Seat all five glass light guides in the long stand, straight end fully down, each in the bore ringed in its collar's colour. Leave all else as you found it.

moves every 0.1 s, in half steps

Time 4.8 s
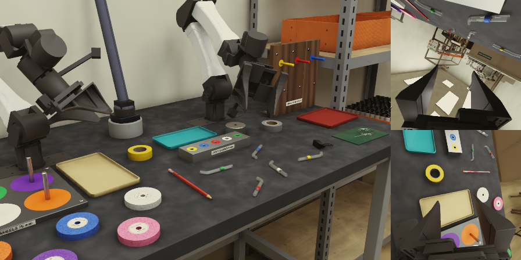C519 R447569477563577494547456424075 L541576497511529405595526519075

L500500500500500500490
L504494499505504497500
L511486497510510495488
L526482489520522489500
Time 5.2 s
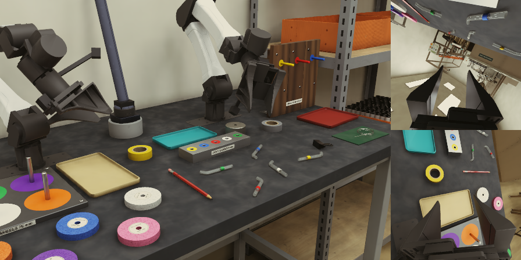C519 R447569477563577494547456424075 L542575497508533406596523516054

L540488482528536481490
L549500483534544476500
L548510485532548476489
L550518485531550480500
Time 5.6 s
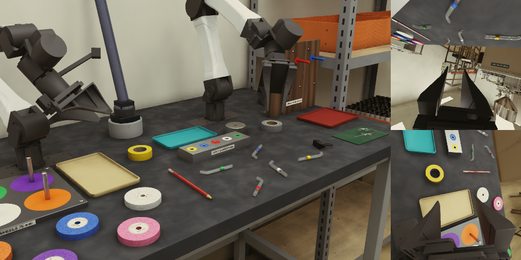C519 R447569477563577494547456424075 L551575494488552416599506489033

L552522484528550481500
L554526486526550481500
L553528490526552482500
L554532493525552484500
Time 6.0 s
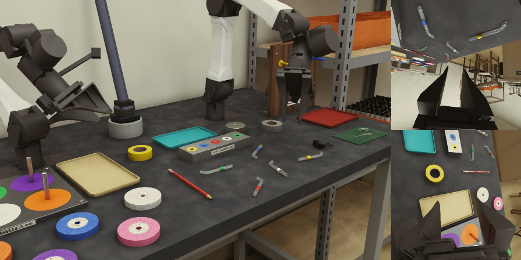C519 R447569477563577494547456424075 L561580491470569434590497456033

L556536493523552486500
L555538495523552486500
L555538497521554485500
L552538500520550487500
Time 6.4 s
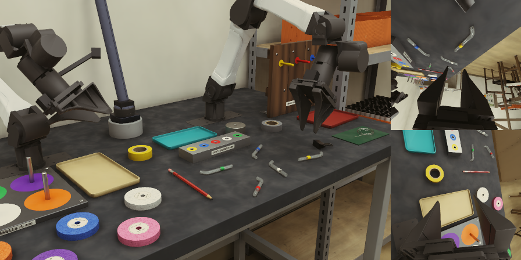C519 R447569477563577494547456424075 L571586489458580457568496427033

L547540503517544490500
L538540505514536494500
L527542506511524497500
L517534505507514498500
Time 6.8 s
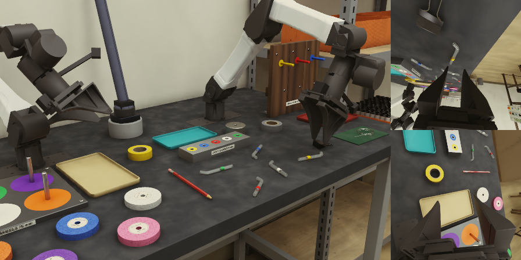C519 R447569477563577494547456424075 L577593489454585473551500414033

hold
hold
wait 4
L503520505500502500497
L498532506498502499492
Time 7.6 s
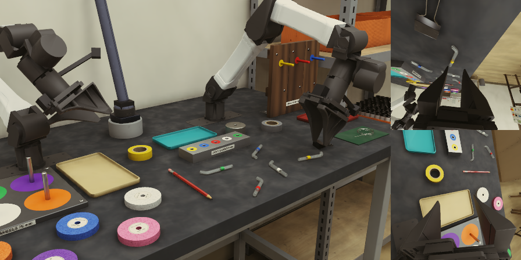C519 R447569477563577494547456424075 L578594489454585473549499413031

L493550509501502502500
L493556510503502503500
L498546506
L500540506
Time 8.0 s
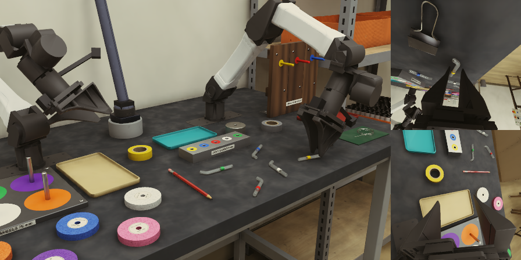C519 R447569477563577494547456424075 L576602490454585474549500413025

L500532506
hold
L498526506503502503475
hold
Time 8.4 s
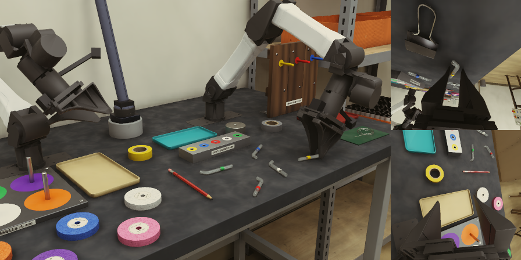C519 R447569477563577494547456424075 L577603490454585474549500413024

hold
hold
hold
hold
L487494501510492503500
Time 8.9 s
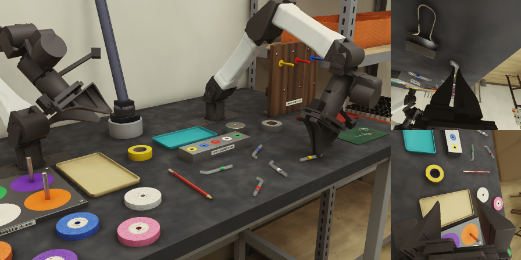C519 R447569477563577494547456424075 L576603490453585474549500413007

L471464498517482505500
L452450501530468511500
L435442502538456513500
L425444501542450512500
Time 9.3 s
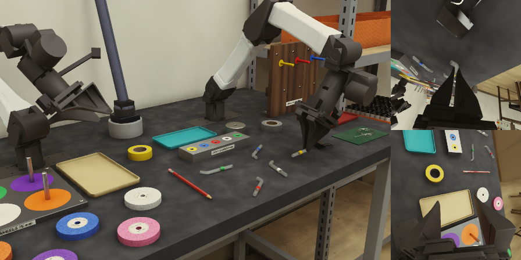C519 R447569477563577494547456424075 L568598491451585481564521426007

L420448502545446511500
L417454505547444511500
L414460511547444511500
L410462510547442511500
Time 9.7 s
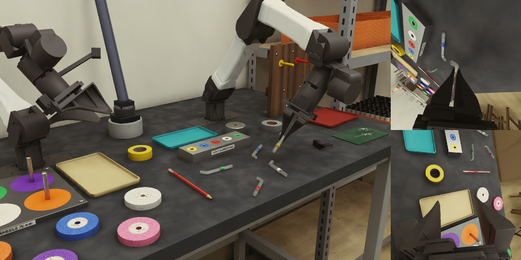C519 R447569477563577494547456424075 L552592492448585490582546465007

L404464510547442511500
L407466507547444511500
L409468505547444511500
L412470504547444511500
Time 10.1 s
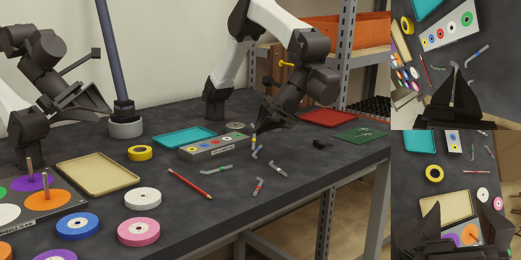C519 R447569477563577494547456424075 L534587493445583497582555515007

L411468506549446510500
L412468502549446510500
L414468502551446510500
L417468499549448510500
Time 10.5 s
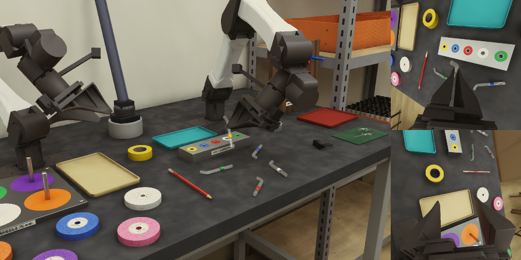C519 R447569477563577494547456424075 L518583494440580504565546561007

L418470495549448510500
L420472496549448512500
L423476494549450512500
L433480495543456510500
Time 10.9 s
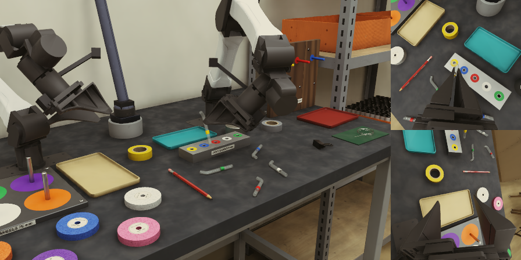C519 R447569477563577494547456424075 L504579493432573509535522591007

L443486496537462509500
L457496498527472506500
L470504498517480505500
L482502499508488502500
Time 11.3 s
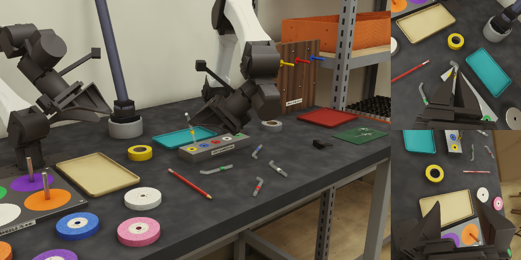C519 R447569477563577494547456424075 L495580493428568511515501599007

hold
hold
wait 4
L499506498496500505500
L505520495496500507500
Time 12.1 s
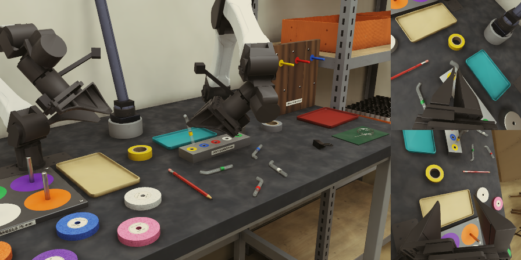C519 R447569477563577494547456424075 L495581493427568510513500599007

L505522495498500508500
L505522497
L504524501
L501524502502500501500
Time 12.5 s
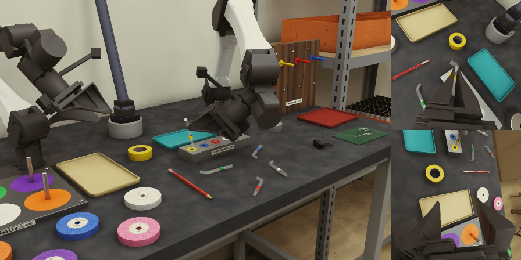C519 R447569477563577494547456424075 L496584492426566509514501599007

L496516501501500498500
L491512502501502498500
L491510502499502498500
L491508502498502499500
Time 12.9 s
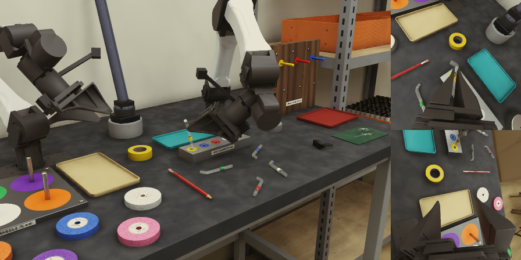C519 R447569477563577494547456424075 L495584492425566510514501599007

L500510500500500506500
L509512496502500515500
L514514496504500524500
L518516495504500528500
